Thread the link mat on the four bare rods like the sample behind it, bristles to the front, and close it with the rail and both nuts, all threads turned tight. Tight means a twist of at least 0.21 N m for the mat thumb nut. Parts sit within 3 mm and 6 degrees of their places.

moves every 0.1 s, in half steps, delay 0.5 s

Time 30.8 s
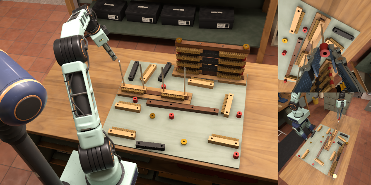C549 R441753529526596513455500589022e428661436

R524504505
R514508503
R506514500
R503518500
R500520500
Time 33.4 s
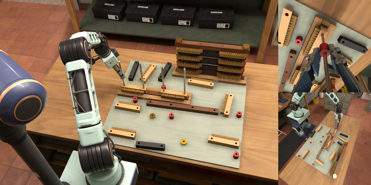C549 R446794530526596513455500589022e427676451

hold
hold
hold
hold
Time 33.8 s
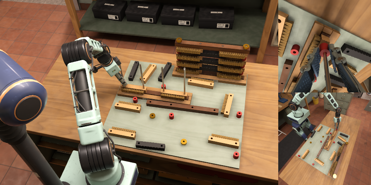C549 R446804530526596513455500589022e426680454

R500482500
R500460500
R500426500
R500402500
R500386500e506452460
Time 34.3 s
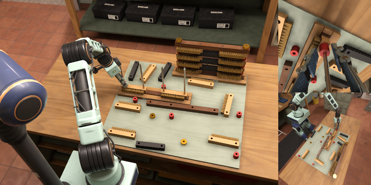C549 R446805530526596513455500589036e426681454

R500380500e505454459
R500380497e509460461
R504384496e512464463
R519386488e516464459
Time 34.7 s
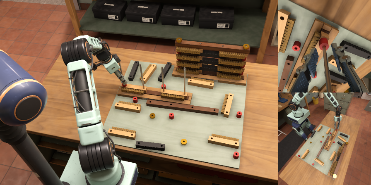C549 R446793531526596514455500589036e428673448

R536394474499502501500e520460455
R560422453499508501500
R580456439500516500503
R589500433499528499500
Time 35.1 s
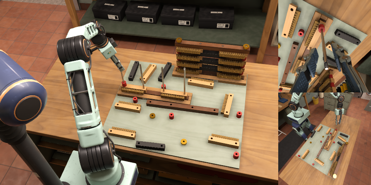C549 R446767530526596514455500589036e430663439

R587534432499540499500
R577564442499550499500
R571580444500556500500
R566588447500558500500
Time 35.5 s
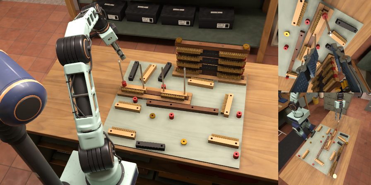C549 R456747523526596513458499591036e435654428

R566588447499560499500
R563586450499560499500
R563590450500560500500e512538550
R564588451500556500500e518542550
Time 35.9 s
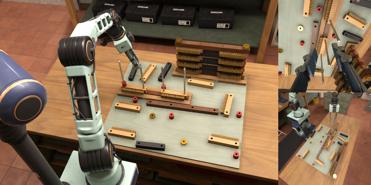C549 R474756509529596504489500599039e438654427

R563586450500554500500e528544548
R561586451500548500500e533544543
R559580454500540500500e535544539
R544560465500528500500
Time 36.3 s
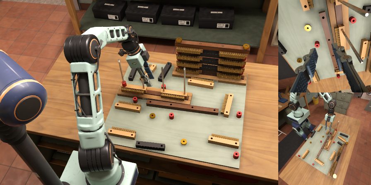C549 R488775497528596490534500594039e440661437

R527536479501516499500
R510516490
R503504497
R500500500500500500500
